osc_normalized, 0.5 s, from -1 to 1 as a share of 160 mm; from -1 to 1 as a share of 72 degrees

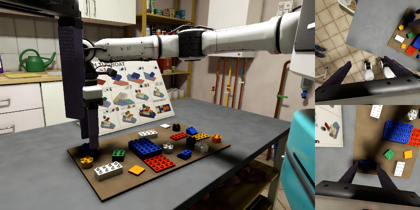R 602 -221 53, 0 0 -100, -81 58 0, 70. L 429 99 234, 0 0 -100, 0 -100 0, 128. Base. Camera 236 251 318, 30 -92 -26, -95 -32 3

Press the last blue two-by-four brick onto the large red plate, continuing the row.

[-0.001, 0.002, -0.083, 0.000, 0.000, 0.000, -0.09, 0.000, 0.000, 0.000, 0.000, 0.000, 0.000, -1.00, 0.000, 0.000, 0.000]
